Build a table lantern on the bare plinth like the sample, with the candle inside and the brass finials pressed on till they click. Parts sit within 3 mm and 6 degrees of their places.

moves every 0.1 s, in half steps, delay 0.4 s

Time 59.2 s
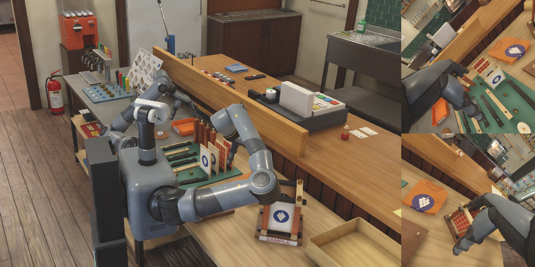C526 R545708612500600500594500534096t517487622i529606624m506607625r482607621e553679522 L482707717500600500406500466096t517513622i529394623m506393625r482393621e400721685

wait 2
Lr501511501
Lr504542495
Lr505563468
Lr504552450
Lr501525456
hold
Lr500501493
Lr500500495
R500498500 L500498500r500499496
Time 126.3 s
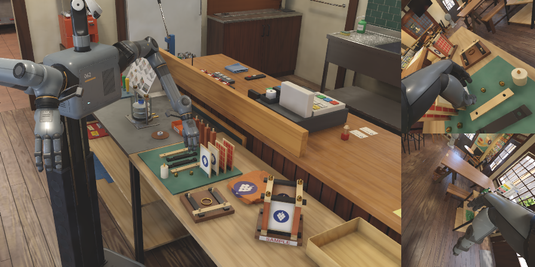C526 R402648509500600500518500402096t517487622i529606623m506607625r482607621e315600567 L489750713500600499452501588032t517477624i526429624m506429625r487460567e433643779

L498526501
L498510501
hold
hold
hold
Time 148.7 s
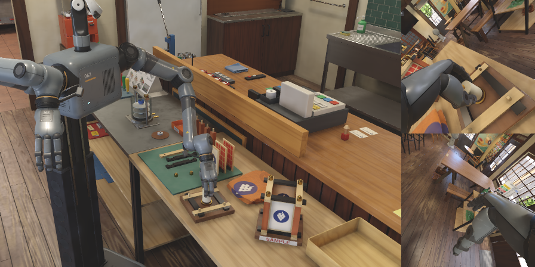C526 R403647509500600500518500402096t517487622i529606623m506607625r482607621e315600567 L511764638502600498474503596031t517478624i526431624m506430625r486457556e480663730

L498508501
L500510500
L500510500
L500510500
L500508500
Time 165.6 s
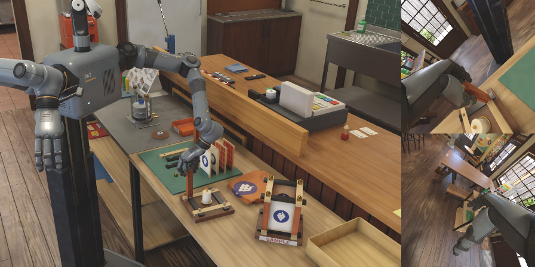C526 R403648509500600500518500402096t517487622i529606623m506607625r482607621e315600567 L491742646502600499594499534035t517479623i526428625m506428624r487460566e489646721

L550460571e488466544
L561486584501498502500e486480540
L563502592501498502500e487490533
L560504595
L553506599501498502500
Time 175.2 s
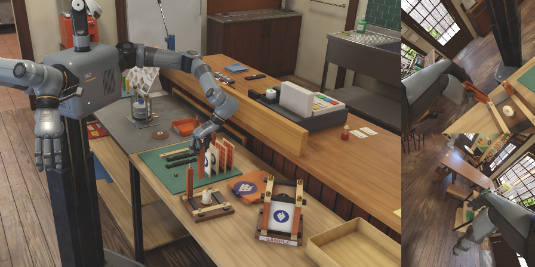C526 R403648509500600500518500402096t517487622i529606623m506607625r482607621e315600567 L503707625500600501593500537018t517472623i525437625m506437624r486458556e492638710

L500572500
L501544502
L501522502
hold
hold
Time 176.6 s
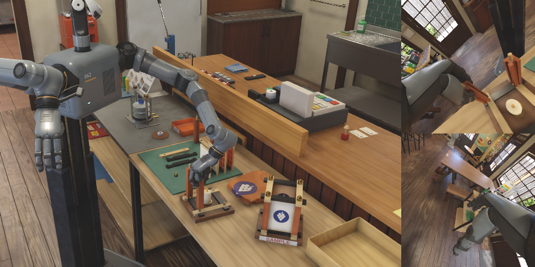C526 R403648509500600500518500402096t517487622i529606623m506607625r482607621e315600567 L503738618500600501593499537018t517472623i525437625m506437624r486458556e487655693

L500508500
L501510502
L501512502
L498512501
L500510500
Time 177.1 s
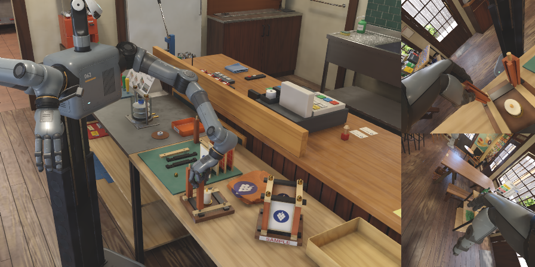C526 R403648509500600500518500402096t517487622i529606623m506607625r482607621e315600567 L503740618500600502593499537018t517472623i525437625m506437624r486458556e486655692

L500510500
L500510500
L500506500
Lm500506498
hold
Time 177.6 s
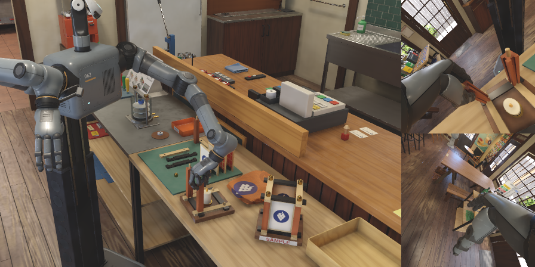C526 R403648509500600500518500402096t517487622i529606623m506607625r482607621e315600567 L503743619500600502593499537018t517472623i525437625m506437624r486458556e485657691

hold
L500504500t501491498i500505498m500503499
Lt500501500i500501500m500501500
Li500499500m500499500
Lt500501500i500498500m500498500
Lt500501500i500498500m500497500
Lt500502500i500497500m500497500
Lt500507500i501492500m500494500r500501504
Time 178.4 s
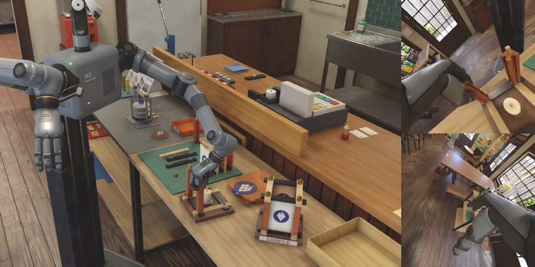C526 R402648509500600500518500402096t517487622i529606623m506607625r482607621e315600567 L503744618500600502593499537019t517472623i525437625m506437624r486458556e485658690

Lt500505500i501493500m500494500r500502506
Lr500502508
hold
L500492500r500500504
L500476500
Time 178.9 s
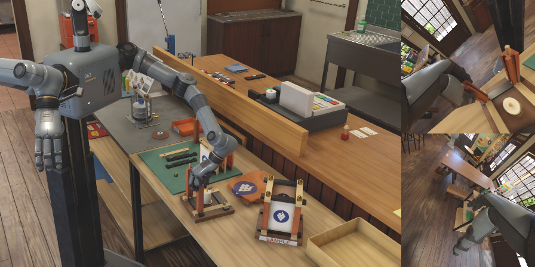C526 R403648509500600500518500402096t517487622i529606623m506607625r482607621e315600567 L503744618500600502593499537027t517476623i525432625m506432624r487458557e485658690

L500452500r500500502
L501428502e519460526
L508420516501498502500e520454537
L521430543e517460552
L534454570e509472564
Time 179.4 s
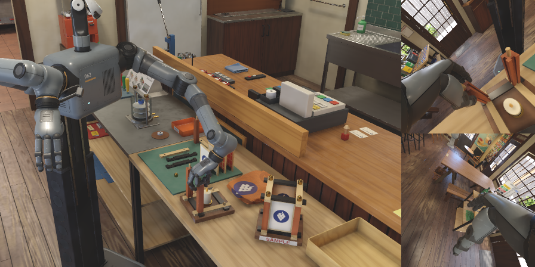C526 R403648509500600500518500402096t517487622i529606623m506607625r482607621e315600567 L503743618500600502593499537035t516479623i526427625m506428624r487460565e486657691

L544480590498498501500e506482566
L547500600e501490562
L546506602e497492557
L540506601500498500500e494492556
L535506603e491492558
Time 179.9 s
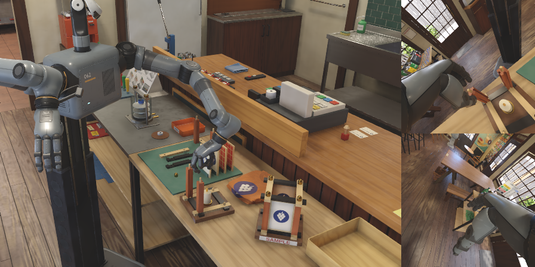C526 R402648508500600500518500402096t517487622i529606623m506607625r482607621e315600567 L506725624500600502593499538035t516479623i526427625m506428624r487460567e490647704

L530504603500498500500e488490557
L527504605e488490553
L525504606500498500500e485490552
L521504606500496500500e483490551
L515504608e482488549
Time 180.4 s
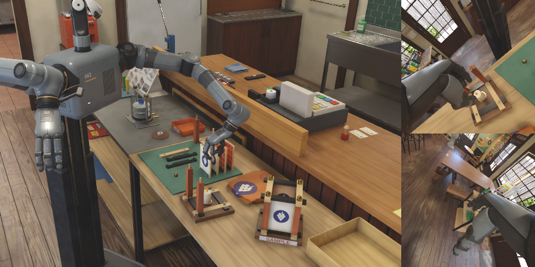C526 R403648509500600500518500402096t517487622i529606623m506607625r482607621e315600567 L520725654500600501592500540035t516479623i526427625m506428624r487460567e489644721

L511504608e482488545
L508504607500498500500e479488544
L504504607e478488542
L498504610501498502500e480486537
L495504609501498502500
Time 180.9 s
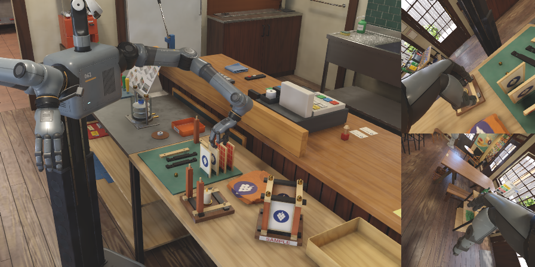C526 R403647509500600500518500402096t517487622i529606623m506607625r482607621e315600567 L526726683500600500591500542035t516479623i526427625m506428624r487460567e485641735

L490504607500498500500
L486504607500498500500
L483504606500498500500
L480504605500498500500
L479510599
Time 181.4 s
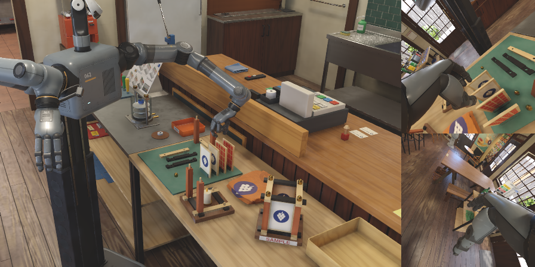C526 R403647509500600500518500402096t517487622i529606623m506607625r482607621e315600567 L527727713499600500590501544035t516479623i526427625m506428624r487460567e479638746

L480524587501498502500
L485534561
L494536528502500499500
L499528507
L500512500
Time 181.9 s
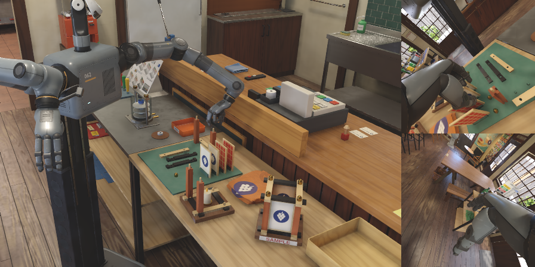C526 R403647509500600500518500402096t517487622i529606623m506607625r482607621e315600567 L523729742499600499589501545035t516479623i526427625m506428624r487460567e473635755

hold
hold
hold
hold
hold
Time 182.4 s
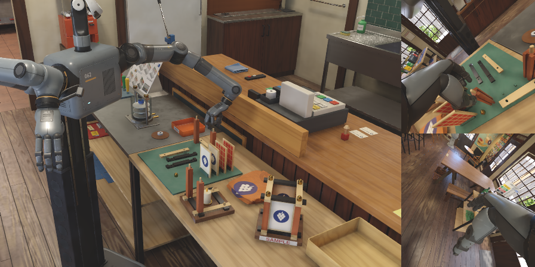C526 R403648509500600500518500402096t517487622i529606623m506607625r482607621e315600567 L521737751499600500589501546035t516479623i526427625m506428624r487460567e473640755

hold
L500500500
L500508500
L500520500500498500500e508512489
L500536500e510524484
L500552500e511536477
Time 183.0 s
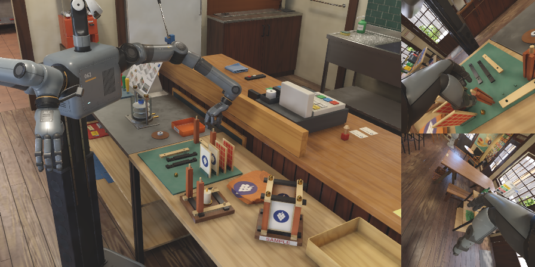C526 R403647509500600500518500402096t517487622i529606623m506607625r482607621e315600567 L521737751499600500589501546035t516479623i526427625m506428624r487460567e473640755

L500554500
L500544500
L500526500
L498510501
hold
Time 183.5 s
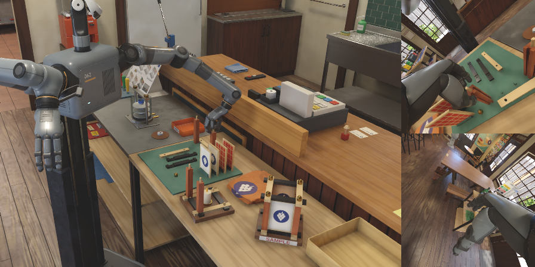C526 R403648509500600500518500402096t517487622i529606623m506607625r482607621e315600567 L521744751499600500588501547035t516479623i526427625m506428624r487460567e475645751

hold
L500500500
Lt500495500i499506499m500504500
Li499506499
Li500505500m500504500
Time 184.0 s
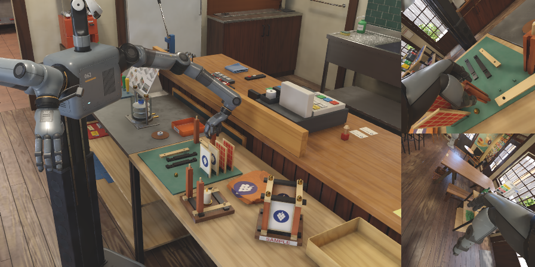C526 R403648509500600500518500402096t517487622i529606623m506607625r482607621e315600567 L521751751499600500588501547035t516479623i526427625m506428624r487460567e476651747

Lt500496500i500503500m500504500
Li500503500m500504500
Lt500496500i500504500m500504500
Lt500496500i500504500m500504500
Lt501500500i500499500m500499500
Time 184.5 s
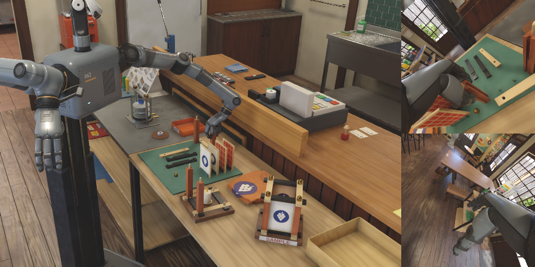C526 R403648509500600500518500402096t517487622i529606623m506607625r482607621e315600567 L521751751499600500588501547026t517475623i525433624m506432624r487460567e476651747

Lt501494498i500502499m500502499r500500499
Lt502487496i500505498m500505498r500500497
Lt501482495i499509498m500508497
Lr500500497
Lm500508497r500500497
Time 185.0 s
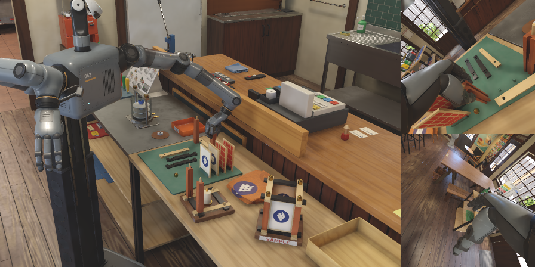C526 R403648509500600500518500402096t517487622i529606623m506607625r482607621e315600567 L521751750499600500588501547022t517473624i525435625m506435624r487460567e476651748

Li499509497r500500497
Lr500500497
Lr500500497
hold
Lt502484495r500499498
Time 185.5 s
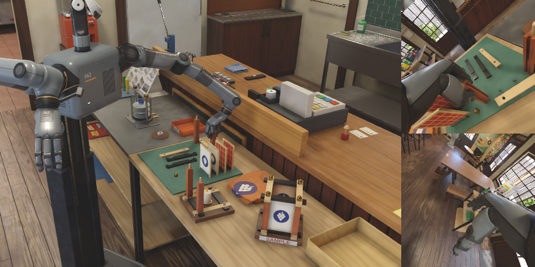C526 R403648509500600500518500402096t517487622i529606623m506607625r482607621e315600567 L521751751499600500588501547018t516470623i525435625m506436624r487460562e476651747

hold
L500492500
L500478500r500499499
L499454498
L500426496
L499406489498496501500
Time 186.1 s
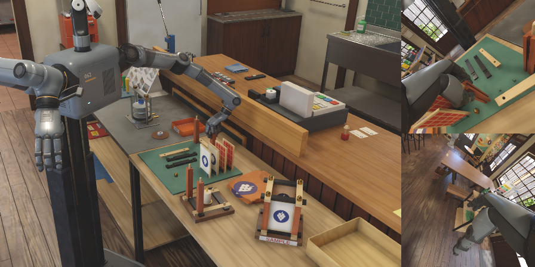C526 R403648509500600500518500402096t517487622i529606623m506607625r482607621e315600567 L521751750499600500588501547018t516471623i525436624m506436624r487459558e476651747

L501396479498492501500
L502396468500488500500r500499499
L504402454498484501500
L506412439498480501500e485444510
L508422425498474501500
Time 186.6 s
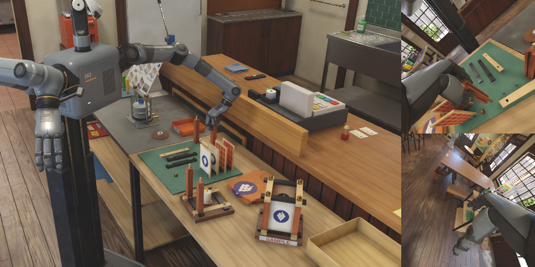C526 R403647509500600500518500402096t517487622i529606623m506607625r482607621e315600567 L521736749499600500588501548018t516471623i525436624m506436624r487458557e472639755

L510436415498470501500
L510448406500468500500
L510462402500466500500
L510472397498464501500
L510480393498462501500
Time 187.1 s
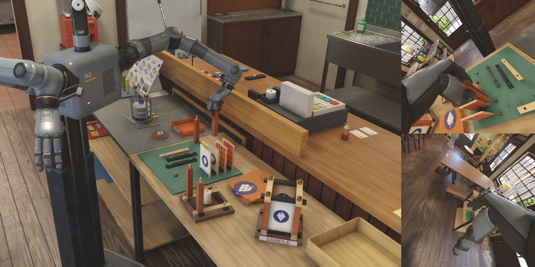C526 R403647509500600500518500402096t517487622i529606623m506607625r482607621e315600567 L522710735500600499579501562018t516470623i525436624m506436624r486457556e467622760

L511484390498462501500
L512486392498462501500
L512486392500462500500
L510486393500462500500
L512486392499462498500
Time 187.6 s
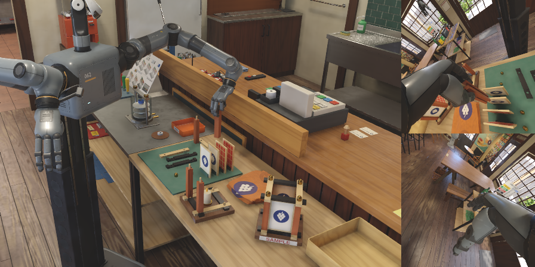C526 R403647509500600500518500402096t517487622i529606623m506607625r482607621e315600567 L524700708499600500554501584018t516470623i525436624m506436624r486457556e467619760

L512488392499462498500e525502474
L511490390499462498500
L512496392499464498500
L513510394499464498500
L512526398499464498500
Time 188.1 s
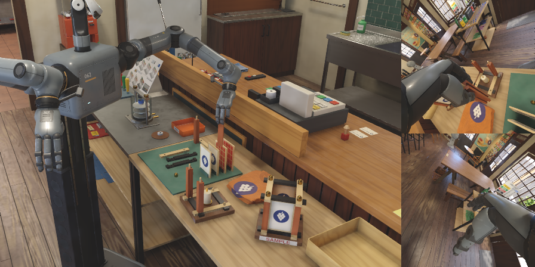C526 R403648509500600500518500402096t517487622i529606623m506607625r482607621e315600567 L527696678499600500522500598018t516470623i525436624m506436624r486457556e471621756

L511546403499466498500
L508566416499470498500
L506584430499476498500
L506596448499482498500
L505604464499486498500e517558452
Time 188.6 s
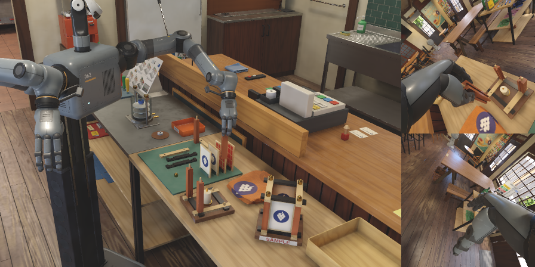C526 R403647509500600500518500402096t517487622i529606623m506607625r482607621e315600567 L529695652499600500490500600018t516470623i525436624m506436624r486457556e480625745

L503608479501490497500
L502604490
L501588497
L501560502
L501534502
